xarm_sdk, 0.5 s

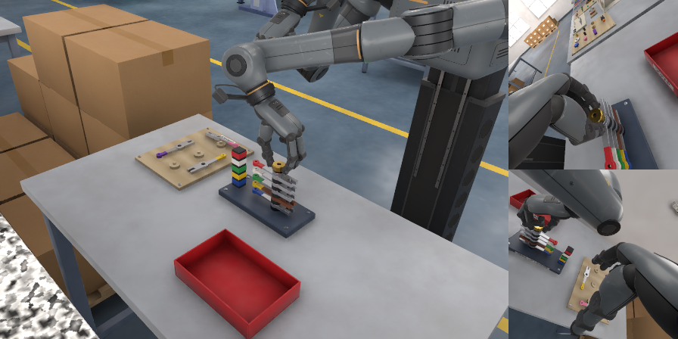R 457 -191 254, 0 0 -100, 100 0 0, 96, tips 17 -13 122, 29 106 123, 6 107 125, -18 107 121. L 602 -2 134, 2 1 -100, 35 -94 0, 21, tips 18 -29 123, 25 -69 124, 6 -65 124, -14 -43 56. Base. Camera 1122 574 619, -52 -66 -55, -79 61 2
right.set_servo_cartesian([456.9, -191.5, 253.6, -179.9, 0.0, 90.0])
right.set_gripper_position(850)
right.move_thumb(16.8, -12.7, 121.9)
right.move_index(29.1, 106.0, 123.5)
right.move_middle(5.6, 107.0, 124.6)
right.move_ring(-18.0, 106.8, 121.1)
left.set_servo_cartesian([602.5, -1.7, 133.5, -179.8, -1.1, 20.6])
left.set_gripper_position(187)
left.move_thumb(18.0, -28.9, 123.3)
left.move_index(25.5, -68.5, 124.4)
left.move_middle(5.6, -64.6, 124.4)
left.move_ring(-13.6, -43.2, 56.4)
base.move(0.0, 0.0, 0.0)

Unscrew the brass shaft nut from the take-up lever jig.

right.set_servo_cartesian([457.0, -191.3, 253.5, -179.9, 0.0, 90.0])
left.set_servo_cartesian([606.1, 0.7, 134.5, -180.3, -0.9, 15.8])
left.set_gripper_position(216)
left.move_thumb(18.0, -26.7, 123.4)
left.move_index(25.5, -69.7, 124.3)
left.move_middle(5.6, -65.8, 124.5)
left.move_ring(-13.5, -42.8, 56.4)
